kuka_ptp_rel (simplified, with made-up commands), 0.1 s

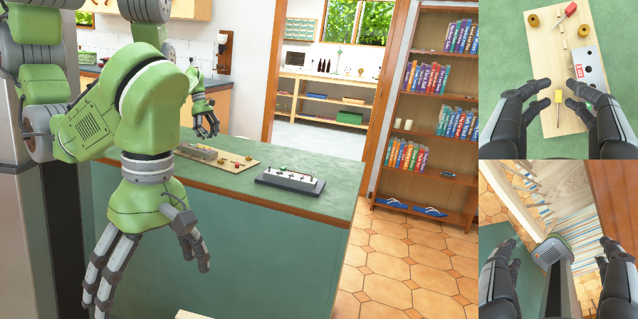R joints 36 -39 70 88 106 164 -161, 328 -372 166, 2 0 -100, -62 -79 -1, 126, tips 18 -74 147, 18 74 147, -18 74 147, -18 -74 147. L joints 90 25 12 64 144 148 88, 172 648 83, 37 -22 -90, -62 -79 -6, 22, tips 18 19 147, 18 -19 146, -18 -20 146, -18 20 146. Torso joints 790. Base. Camera 472 -724 474, -11 94 -33, 99 14 8

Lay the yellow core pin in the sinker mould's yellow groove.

R: PTP_REL {A1 0.04, A2 0.08, A3 -0.04, A4 -0.05, A5 0.03, A6 -0.02, A7 -0.01}
L: PTP_REL {A1 -0.33, A2 0.30, A3 -1.51, A4 -0.21, A5 1.94, A6 -3.49, A7 2.11}
L: GRIP(19.2)
L: SET_thumb({thumb_x 0.0, thumb_y 1.9, thumb_z 1.0})
L: SET_index({index_x 0.0, index_y -4.0, index_z 2.0})
L: SET_middle({middle_x 0.0, middle_y -2.9, middle_z 1.0})
L: SET_ring({ring_x 0.0, ring_y 3.9, ring_z 1.0})
